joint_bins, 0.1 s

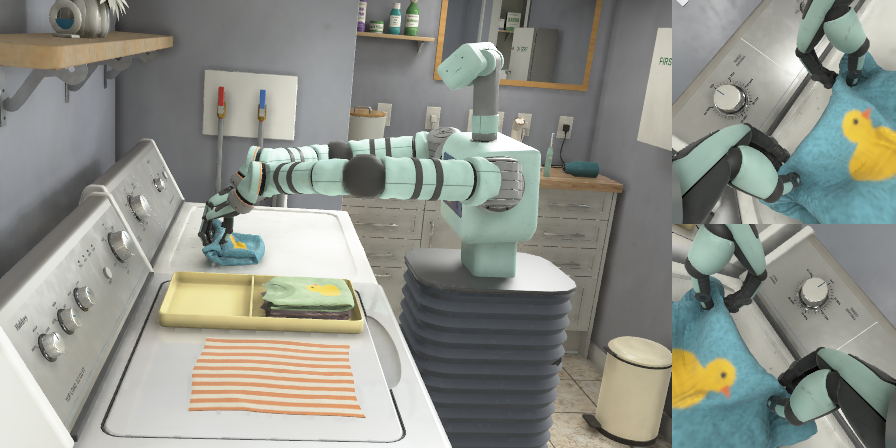R joints 80 32 -61 64 74 -71 57, 669 -71 24, 3 1 -100, 97 24 3, 4, tips 14 33 103, 18 50 105, 4 49 104. L joints 93 35 -87 66 85 -56 63, 664 65 23, 3 -1 -100, -97 25 -3, 6, tips 14 -32 103, 18 -50 105, 3 -51 104. Torso joints 269. Base. Camera 573 1702 529, -11 -96 -26, -99 9 8

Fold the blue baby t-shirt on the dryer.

129 128 128 129 129 127 129 0 128 128 128 128 128 128 128 128 128 128 130 128 131 125 129 131 0 128 128 128 128 128 128 128 128 128 128 128 128 128
